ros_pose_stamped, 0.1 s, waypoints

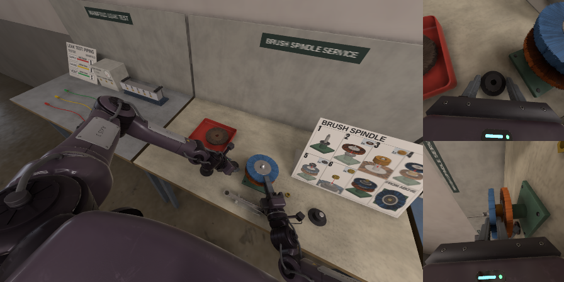R 492 -33 100, 87 50 0, 0 0 -100, 12. L 552 127 18, 56 -32 -76, -50 -87 0, 58. Base. Camera 125 35 707, 57 29 -77, 45 -89 0
right_pose: {position: {x: 0.4924, y: -0.0326, z: 0.0997}, orientation: {x: -0.613, y: 0.355, z: -0.353, w: 0.611}}
right_gripper: {position: 0.0121}
left_pose: {position: {x: 0.5519, y: 0.1273, z: 0.0175}, orientation: {x: 0.906, y: -0.241, z: 0.335, w: 0.090}}
left_gripper: {position: 0.0575}
base: {forward: 0.0000, left: 0.0000, turn_left: 0.000}

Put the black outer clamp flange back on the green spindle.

right_pose: {position: {x: 0.4926, y: -0.0326, z: 0.0990}, orientation: {x: -0.609, y: 0.354, z: -0.356, w: 0.614}}
right_gripper: {position: 0.0211}
left_pose: {position: {x: 0.5515, y: 0.1275, z: 0.0178}, orientation: {x: 0.905, y: -0.246, z: 0.336, w: 0.091}}
left_gripper: {position: 0.0447}
base: {forward: 0.0002, left: 0.0002, turn_left: 0.001}
